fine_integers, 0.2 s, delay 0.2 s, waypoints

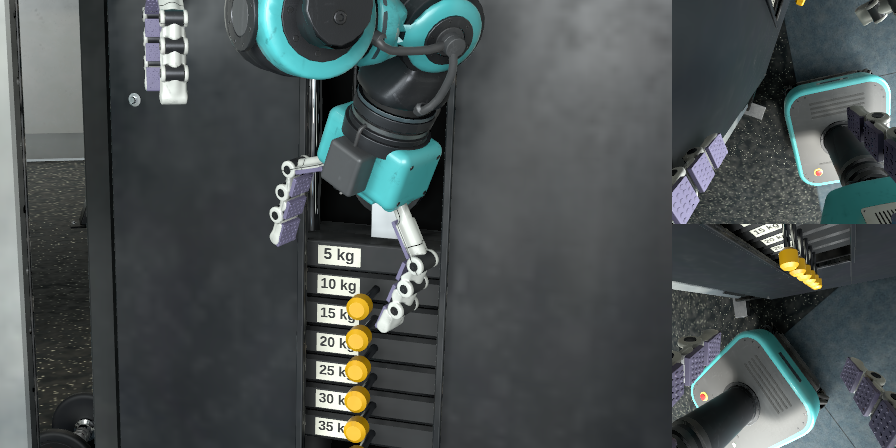R 504 24 629, -13 43 -89, 53 -73 -43, 116. L 384 195 772, 0 0 -100, 0 -100 0, 116. Camera 264 -781 871, 28 93 -22, 96 -28 2
50437,2351,62871,-25567,-7902,-10,11600,38396,19485,77216,31395,-29,-5,11599

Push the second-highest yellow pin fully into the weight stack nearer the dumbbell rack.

48980,7987,57871,-22239,-10630,-43,11598,38377,19450,77182,31401,-22,10,11599
